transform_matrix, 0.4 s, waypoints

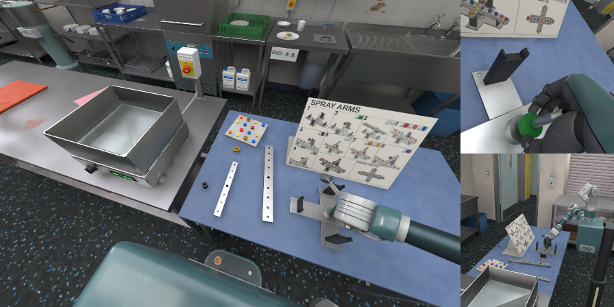R 395 -308 61, 0 1 -100, 61 -79 -1, 26, tips 15 25 124, 23 67 125, 6 66 125, -10 43 56, -22 42 51. Base. Head 18 54. Camera 122 17 646, 56 18 -81, 30 -95 0
matrix: 0.790 0.613 0.002 0.395 0.613 -0.790 0.015 -0.308 0.011 -0.010 -1.000 0.061; gripper: 0.026; thumb: 0.015 0.025 0.124; index: 0.023 0.067 0.125; middle: 0.006 0.066 0.125; ring: -0.010 0.043 0.056; little: -0.022 0.042 0.051
base: 0.000 0.000 0.000
head: 0.306 0.937

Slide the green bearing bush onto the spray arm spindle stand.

matrix: 0.791 0.612 0.003 0.395 0.612 -0.791 0.014 -0.309 0.011 -0.009 -1.000 0.043; gripper: 0.028; thumb: 0.015 0.024 0.124; index: 0.023 0.069 0.125; middle: 0.006 0.068 0.125; little: -0.021 0.042 0.051
